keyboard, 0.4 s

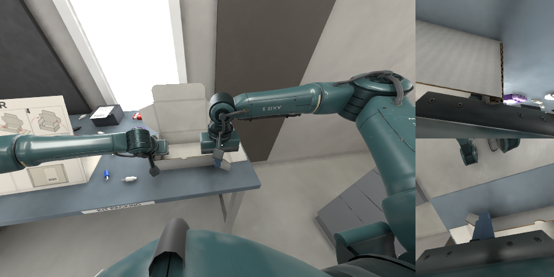R 33 375 303, -1 100 0, -99 -1 -11, 0. L -205 428 401, -7 82 57, -99 0 -13, 10. Base. Camera 449, 0 66 75, 100 0 0

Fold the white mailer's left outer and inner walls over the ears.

R> z3 L> x1
